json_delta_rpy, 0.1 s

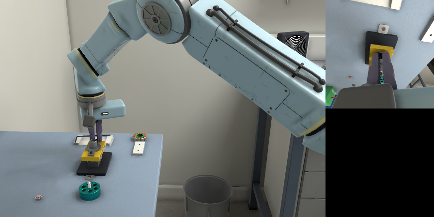R 581 -342 63, 0 0 -100, -93 -37 0, 5. Base. Camera 360 487 502, 6 -92 -40, -100 -6 -1

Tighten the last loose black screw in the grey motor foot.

{"arm": {"position": {"x": 0.2, "y": -0.5, "z": 0.0}, "rotation": {"roll": 0.2, "pitch": 0.2, "yaw": -12.7}, "grip": 0.00}}
